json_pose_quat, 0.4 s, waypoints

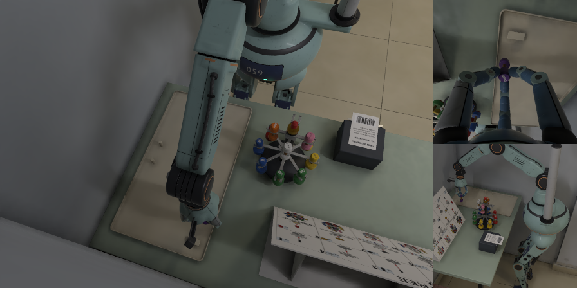R 610 -17 878, 0 -1 -100, -37 -93 0, 18, tips 0 -18 146, 14 8 146, -15 8 146. Base. Camera 770 129 1677, -41 -20 -89, -32 95 -7
{"arm": {"position": [0.610, -0.017, 0.878], "rotation": [0.003, 0.982, -0.189, 0.002], "gripper": 0.018, "thumb": [0.000, -0.018, 0.146], "index": [0.014, 0.008, 0.146], "middle": [-0.015, 0.008, 0.146]}, "base": [0.000, 0.000, 0.000]}

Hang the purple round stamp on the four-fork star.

{"arm": {"position": [0.518, -0.011, 0.920], "rotation": [0.003, 0.982, -0.189, 0.000], "gripper": 0.003, "thumb": [0.000, -0.009, 0.143], "index": [0.004, 0.001, 0.140], "middle": [-0.004, 0.003, 0.141]}}
